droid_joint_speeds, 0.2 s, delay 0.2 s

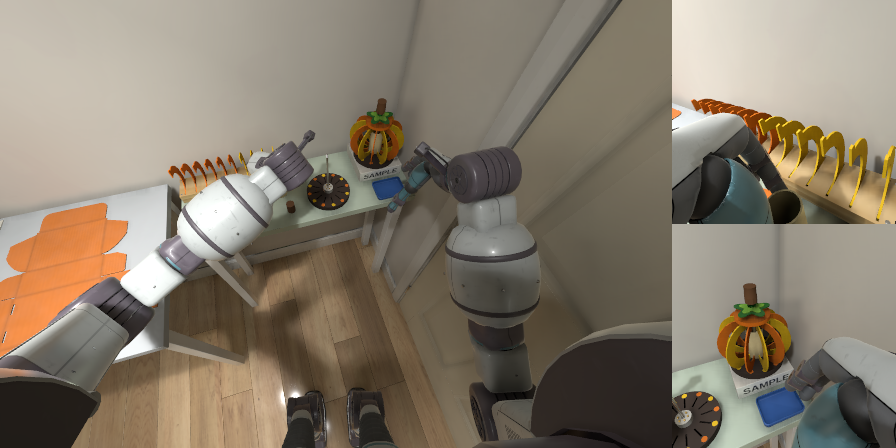R joints 10 13 1 133 15 -93 49, 537 -196 211, 12 46 -88, 88 -46 -12, 119, tips 21 -14 152, 30 130 154, 6 130 155. L joints 40 27 -50 105 -4 -101 113, 674 139 106, 32 -12 -94, -44 -90 -4, 18, tips 21 -31 154, 23 -85 155, 9 -55 84. Torso joints 554. Base. Camera 115 -4 758, 51 -3 -86, -6 -100 0

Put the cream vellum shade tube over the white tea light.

[0.00, 0.00, 0.00, 0.00, 0.00, 0.00, 0.00, 0.00, 0.000, 0.000, 0.000, 0.000, 0.000, 0.000, 0.000, 0.000, 0.000, 0.31, 0.12, -0.01, 0.29, 0.50, 0.28, -0.69, 0.97, 0.000, 0.000, 0.000, 0.000, 0.000, 0.000, 0.000, 0.000, 0.000, 0.001, 0.000, 0.000, 0.00]
